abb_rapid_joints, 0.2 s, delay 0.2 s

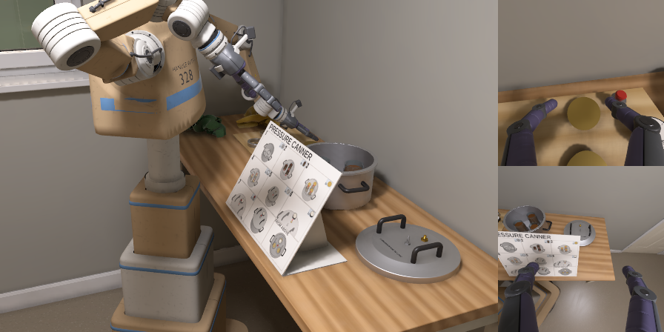R joints 18 108 24 140 -64 19 -142, 344 -338 466, 62 26 -74, 47 -88 9, 126, tips 0 -74 146, 0 74 147. L joints 59 64 -128 88 29 -44 -161, 431 549 67, 75 34 -57, 41 -91 -1, 74, tips 0 46 146, 0 -45 147. Torso joints 646. Base. Camera 478 -1450 801, -13 91 -40, 99 15 1
T_ROB_R: MoveAbsJ [17.9,108.2,24.1,140.3,-63.9,19.0,-142.5], vmax, fine, tool0;
T_ROB_R: g_MoveTo 126.1;
T_ROB_R: Set_thumb [0.0,-74.4,146.1];
T_ROB_R: Set_index [0.0,73.6,146.7];
T_ROB_L: MoveAbsJ [58.7,64.5,-127.8,88.4,29.1,-44.1,-160.9], vmax, fine, tool0;
T_ROB_L: g_MoveTo 74.0;
T_ROB_L: Set_thumb [0.0,45.6,145.9];
T_ROB_L: Set_index [0.0,-45.0,146.6];
Set_torso [645.7];
Set_base [0.0,0.0,0.0];

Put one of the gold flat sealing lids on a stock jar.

T_ROB_L: MoveAbsJ [53.2,58.1,-127.3,79.0,30.1,-42.7,-156.4], vmax, fine, tool0;
T_ROB_L: Set_thumb [0.0,46.1,145.9];
T_ROB_L: Set_index [0.0,-45.2,146.6];
